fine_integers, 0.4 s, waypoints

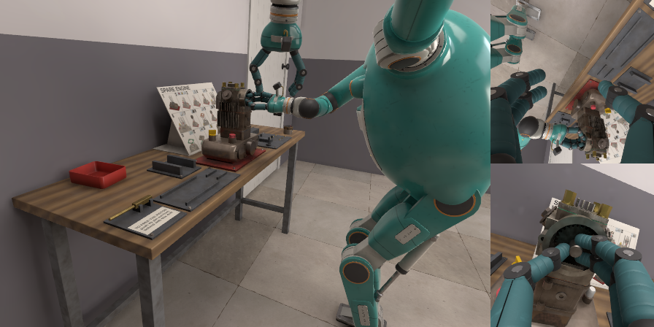R 555 -17 918, 100 1 3, -1 -93 37, 4, tips 0 -11 145, 12 11 146, -12 10 146. L 327 326 1003, 11 -24 -97, 91 42 0, 63, tips 0 41 145, 12 -39 147, -12 -39 147. Base. Camera 82 1025 1063, 39 -86 -33, -90 -43 4
55471,-1721,91807,19771,3856,20496,397,0,-1057,14472,1151,1111,14586,-1151,988,14566,32687,32571,100257,15671,24529,-2049,6279,0,4062,14547,1152,-3943,14666,-1151,-3911,14659,0,0,0

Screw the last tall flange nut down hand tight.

55473,-1656,91895,19753,3947,20416,1087,0,-1410,14481,1151,1372,14587,-1151,1402,14569,32659,32527,100240,15672,24482,-2046,6325,0,4072,14548,1151,-4004,14668,-1152,-3931,14660,47,-34,0
